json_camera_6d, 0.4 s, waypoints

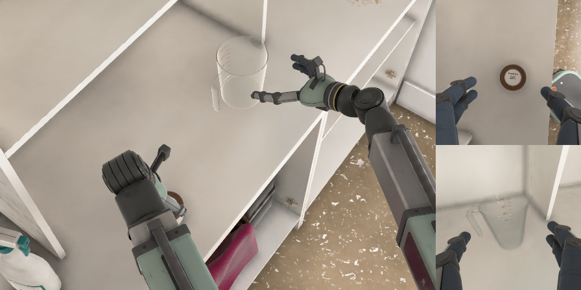R 136 -149 1379, -69 -30 66, 68 -58 44, 122, tips 0 -70 146, 12 69 147, -12 69 147. L -123 98 1227, 11 21 97, 82 53 -21, 102, tips 0 61 146, 12 -58 147, -12 -58 147. Camera 2083, -2 -52 -85
{"right": {"position": [0.136, -0.149, 1.379], "rotation": [-0.253, -0.754, -0.606, 0.679, -0.584, 0.444], "gripper": 0.122, "thumb": [0.000, -0.070, 0.146], "index": [0.012, 0.069, 0.147], "middle": [-0.012, 0.069, 0.147]}, "left": {"position": [-0.123, 0.098, 1.227], "rotation": [0.563, -0.818, 0.117, 0.820, 0.534, -0.207], "gripper": 0.102, "thumb": [0.000, 0.061, 0.146], "index": [0.012, -0.058, 0.147], "middle": [-0.012, -0.058, 0.147]}}

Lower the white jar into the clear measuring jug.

{"right": {"position": [0.123, -0.145, 1.405], "rotation": [-0.224, -0.713, -0.665, 0.675, -0.605, 0.422], "gripper": 0.124, "thumb": [0.000, -0.071, 0.146], "index": [0.012, 0.070, 0.147], "middle": [-0.012, 0.070, 0.147]}, "left": {"position": [-0.113, 0.111, 1.238], "rotation": [0.582, -0.797, 0.164, 0.811, 0.554, -0.188], "gripper": 0.090, "thumb": [0.000, 0.053, 0.146], "index": [0.012, -0.051, 0.147], "middle": [-0.012, -0.051, 0.147]}}
